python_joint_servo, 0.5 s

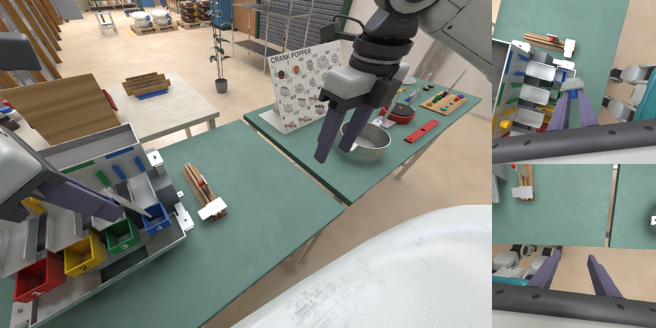R joints 94 77 -65 125 108 -113 52, 320 -335 1094, 0 0 -100, 0 -100 0, 59. L joints 119 41 -94 120 112 -79 19, 372 83 1106, 12 -22 -97, -87 -50 0, 16. Torso joints 392. Base. Head -27 46. Camera 141 -37 1361, 61 -32 -72, -46 -89 0
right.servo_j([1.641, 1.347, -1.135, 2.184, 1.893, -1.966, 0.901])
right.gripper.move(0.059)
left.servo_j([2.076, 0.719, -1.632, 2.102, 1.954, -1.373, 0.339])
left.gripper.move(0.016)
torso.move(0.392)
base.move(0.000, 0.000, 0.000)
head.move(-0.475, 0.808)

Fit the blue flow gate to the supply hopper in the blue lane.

right.servo_j([1.641, 1.347, -1.136, 2.183, 1.892, -1.966, 0.901])
left.servo_j([2.130, 0.648, -1.617, 1.956, 2.018, -1.464, 0.445])
left.gripper.move(0.011)
